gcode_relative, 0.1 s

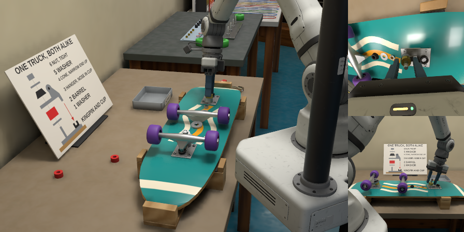R 556 60 929, -19 17 -97, 74 -62 -26, 34. Base. Camera -651 718 1489, 83 -36 -43, -41 -91 -3

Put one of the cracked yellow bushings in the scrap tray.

G4 P0
